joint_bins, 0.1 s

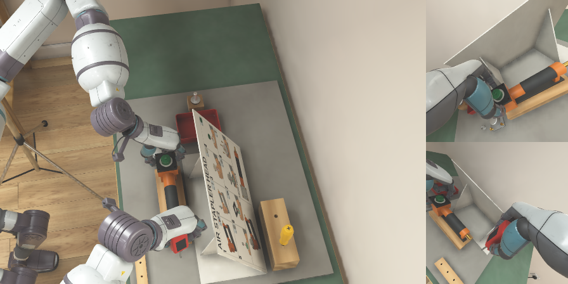R joints 134 50 -70 109 86 -79 29, 732 -127 271, 0 1 -100, 84 54 1, 35, tips 22 29 153, 29 85 154, 5 85 154. L joints -18 131 65 128 71 -78 93, 671 148 152, 2 0 -100, -98 -22 -2, 34, tips 22 -21 153, 21 -96 154, 9 -54 90. Torso joints 272. Base. Camera 816 -545 1465, -1 50 -87, 100 4 2

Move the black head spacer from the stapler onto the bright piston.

128 128 128 128 128 128 128 45 128 128 128 128 128 128 128 128 128 127 127 132 127 130 125 125 41 128 127 128 128 128 128 128 127 126 129 128 128 128
